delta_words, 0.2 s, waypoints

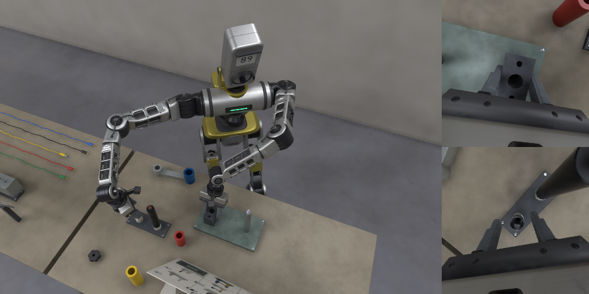R -380 1264 656, 29 94 17, 52 0 -85, 57. L -64 1307 652, -13 94 -32, -92 0 39, 47. Base. Camera 1367, -2 79 61, 100 2 0

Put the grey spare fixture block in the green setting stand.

R down 8 L right 1 up 4 away 1 tipaway 0 close 10 B500500500
